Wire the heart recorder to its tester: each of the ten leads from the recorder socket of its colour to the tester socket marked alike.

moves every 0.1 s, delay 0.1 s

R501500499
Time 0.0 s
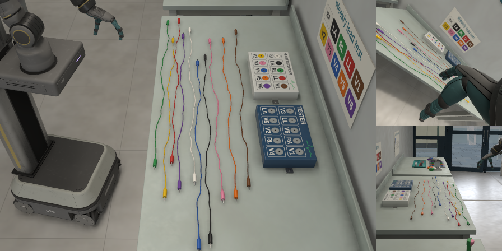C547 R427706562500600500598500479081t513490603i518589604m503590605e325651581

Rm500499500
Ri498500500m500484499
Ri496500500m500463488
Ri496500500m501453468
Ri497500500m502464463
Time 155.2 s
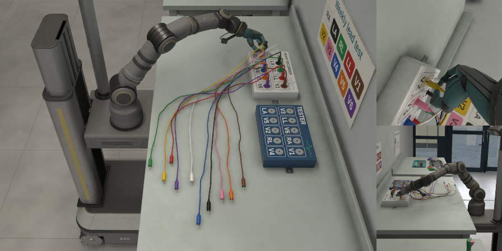C547 R576745593550550429579508561003t515528590i515551592m505536557e475708557

Rt501509497i501492496m500500505
Rt500501500i500499500m500500502
Rt500498501i500502501m500500502
Rm500500502
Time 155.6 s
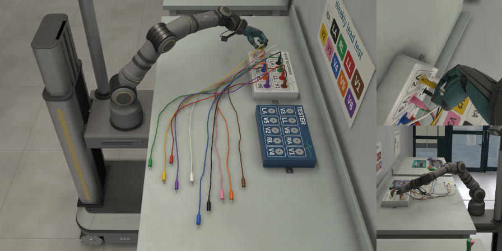C547 R576745593550550429579508561000t515530590i515549591m505536562e475708557

Ri500502501
hold
R500500499t500502500i500498500
R500501499t500505498i500496498m500500499
R500502499t500502500i500498500m500501500
R501504498t501505498i501495498m500500499
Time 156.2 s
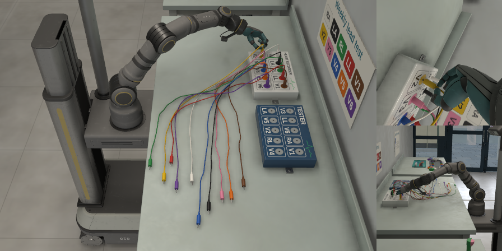C547 R576745593550550429579508561000t515532590i515548591m505536562e475708557

R501505498t502509495i502492495m500500497
R501507498t502510494i502490494
R501510498t501509495i501491495m500500497
R501512498t501509496m500500497
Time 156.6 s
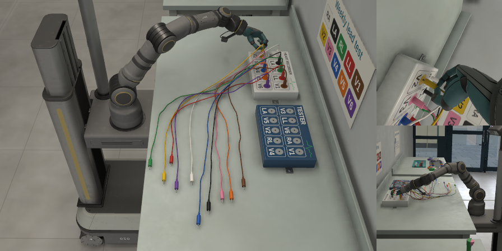C547 R576746593551550429579507561000t514532589i515548591m505536559e475708557

R501513498t502508496i502492496
R501513498t502507496m500500497
Rt501507497i501493497
Rt501507497m500500498
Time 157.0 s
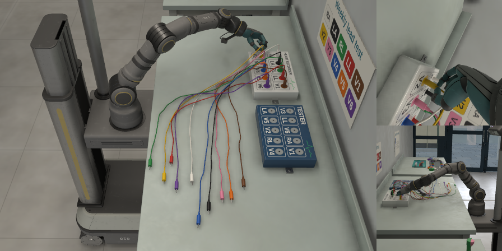C547 R576747593551550430579507561000t515532589i516548591m505536555e475708557

Rm500500498
Rt501506497m500501498
Ri501494497
Rm500501499
hold
R501506498t501504498i501495498
R501501499t501499500i500500499m500499504
R500498499t500493502i499506501m500499507
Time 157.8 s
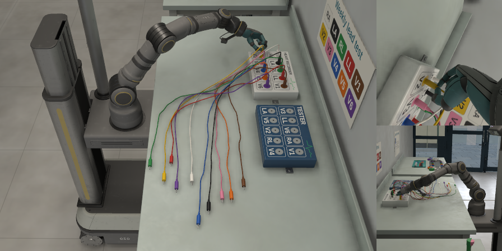C547 R576747593550550430579507561000t515532589i516548590m505537555e475708557

Rt500491502i499508501m500501507
R497493504t500491501i499508502m500500505
R492486511t500496500m500499503
R484476519i500501500m500499502
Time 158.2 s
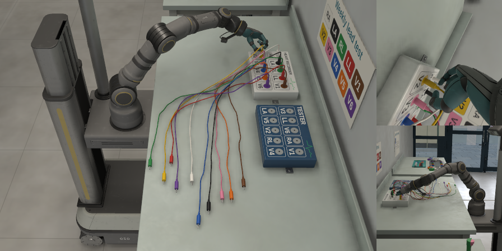C547 R576745594550550429579508561010t514523591i515556592m505537561e475707557

R476467524
R468458522
R459452518
R452448506
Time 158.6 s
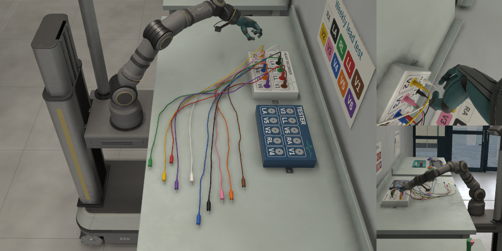C547 R566734601550550429579508561010t514524591i515556591m505536562e470705559

R447447492501501500500
R450453471502503500500
R459463448504505500500
R471476430505507500500
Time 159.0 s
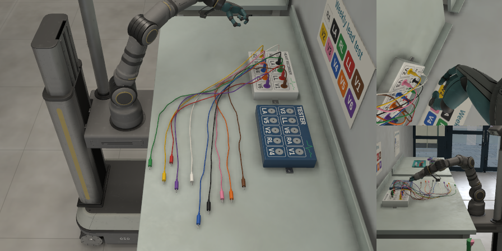C547 R550718595549551429580506560010t514524591i515556591m505536562e455696554

R481487418506508500500
R487494414507509500500
R490497413507509500500
R491498413507509500500
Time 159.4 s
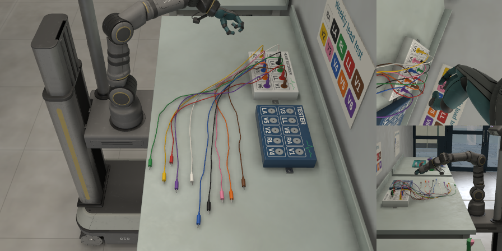C547 R545715565542556429585502552010t514524591i515556591m505536562e435693550

R491499413507509500500
R491500413507509500500
R491501414506509500500
R491502414506509500500
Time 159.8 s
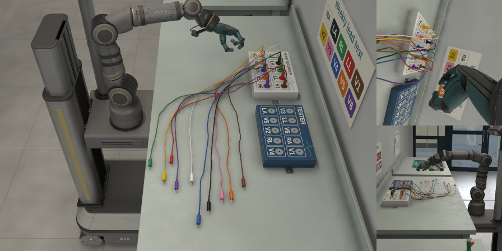C547 R542715541537561430589498545010t514524591i515556591m505536562e426694548

R491504415506509501500
R490506415505509501500
R489508416505510501500
R489510417504510501500
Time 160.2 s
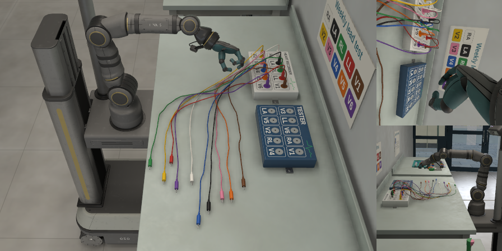C547 R539717514529566431593496536010t514524591i515556591m505536562e424694546

R489511418504510501500
R489513419504510502500
R488514420504510502500
R488516421504511502500
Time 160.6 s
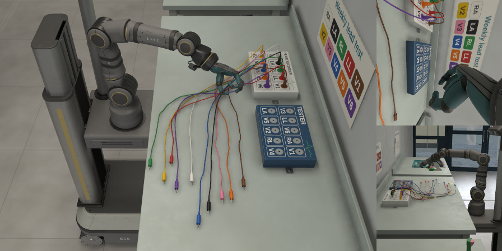C547 R535721488520570431597497525010t514524591i515556591m505536562e429693543

R488517421503511502500
R488517421503511502500
R488517421503511502500
R488519422503510502500
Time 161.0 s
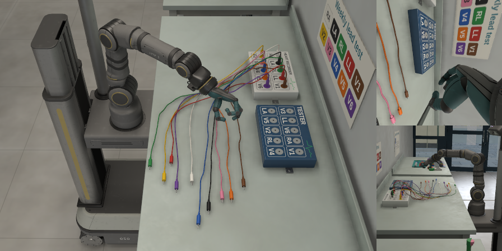C547 R530727459509574433599498512010t514524591i515556591m505536562e441693540

R489522424502510502500
R491528431502509501500
R493534442502507501500
R495542456501505500500
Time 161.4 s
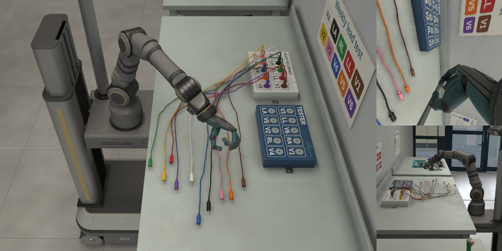C547 R527735440502575434600500503010t514524591i515556591m505536562e457698532

R497549469
R498549480
R499542487500501500500
R500530492
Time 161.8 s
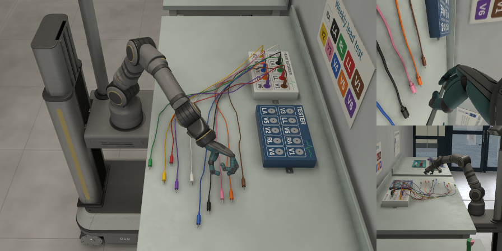C547 R526750431500576434600500501010t514524591i515556591m505536562e461701526

R500519496
R501511498
hold
hold
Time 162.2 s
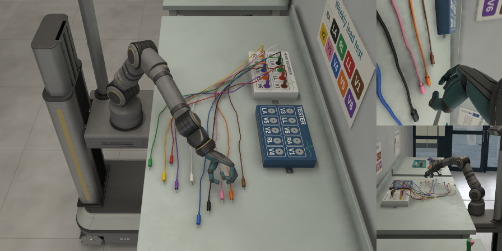C547 R526755430500576434600500500010t514524591i515556591m505536562e462702525

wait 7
R500500501
hold
hold
hold
R501500500
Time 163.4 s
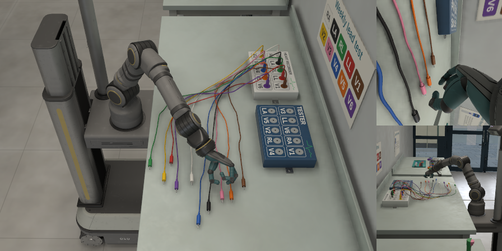C547 R526755430500576435600500500010t514524591i515556591m505536562e462702525

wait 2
R500509499500499500500
R499518499500498500500
R499525498
R499525498500498500500
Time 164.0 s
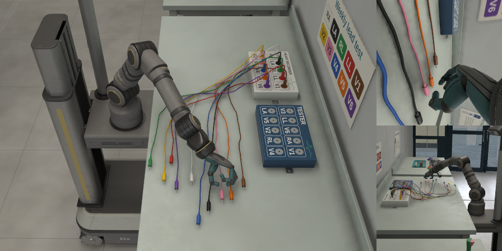C547 R526760430501576435600500502010t514524591i515556591m505536562e462702523

R500521498
R500516496
R501510493
R501506491t500503500i500497500
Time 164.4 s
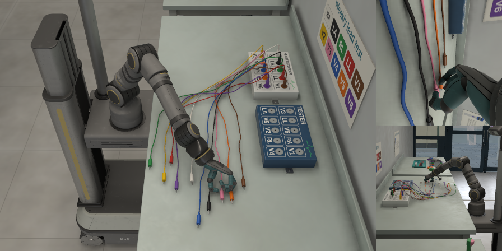C547 R526765428502576435600500503010t514524591i515555591m505536562e462704521

R501504492t500505500i500495500
hold
R500502498i501495500
Ri501496500
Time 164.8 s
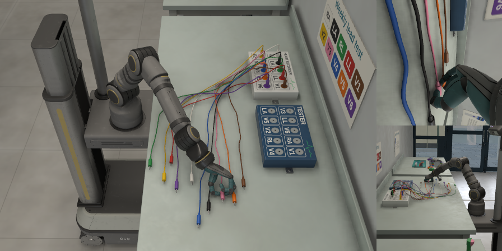C547 R526766427502576435600500503003t514528590i515551591m505536562e463705519

Rt500498500i500499500
R500502499t500500499i500498499
Rt501504497i501495497m500500498
Rt502507496i502492496m500500497
